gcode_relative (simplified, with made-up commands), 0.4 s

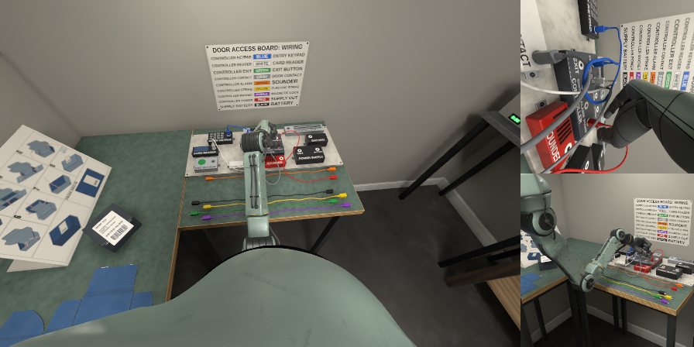R 751 103 947, 47 -57 -67, 80 60 5, 12, tips 20 35 149, 21 78 150, 8 53 90, -13 49 79. Base. Head 14 53. Camera 102 17 1568, 58 14 -80, 23 -97 0

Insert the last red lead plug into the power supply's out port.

G91 G1 X-16.1 Y-28.5 Z68.3 A-1.9 B-0.1 C-4.2 S11.9
